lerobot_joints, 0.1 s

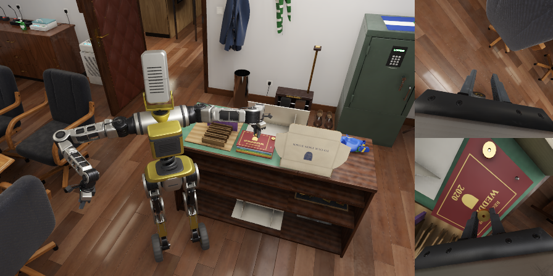R joints 77 126 -103 99 -86 68 -134, 107 -619 928, -3 1 -100, -96 -26 2, 26. L joints 107 90 86 121 -61 -95 63, -210 485 971, 5 46 -89, 99 8 9, 33. Torso joints 468. Base. Camera -1320 79 2170, 75 -19 -63, -26 -97 -2
{"right_j1.pos": 77.4, "right_j2.pos": 126.2, "right_j3.pos": -103.0, "right_j4.pos": 98.6, "right_j5.pos": -86.1, "right_j6.pos": 67.6, "right_j7.pos": -134.3, "right_grip.pos": 23, "left_j1.pos": 107.5, "left_j2.pos": 90.1, "left_j3.pos": 86.4, "left_j4.pos": 120.9, "left_j5.pos": -61.0, "left_j6.pos": -95.4, "left_j7.pos": 62.8, "left_grip.pos": 30, "t1.pos": 468.5, "forward.pos": 0.0, "left.pos": 0.0, "turn_left.pos": 0.0}

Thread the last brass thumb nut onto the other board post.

{"right_j1.pos": 79.8, "right_j2.pos": 126.4, "right_j3.pos": -106.0, "right_j4.pos": 87.2, "right_j5.pos": -82.7, "right_j6.pos": 67.1, "right_j7.pos": -146.8, "right_grip.pos": 0, "left_j1.pos": 107.5, "left_j2.pos": 90.1, "left_j3.pos": 86.4, "left_j4.pos": 120.9, "left_j5.pos": -61.0, "left_j6.pos": -95.4, "left_j7.pos": 62.8, "left_grip.pos": 30, "t1.pos": 468.7, "forward.pos": -0.1, "left.pos": 0.0, "turn_left.pos": 0.0}
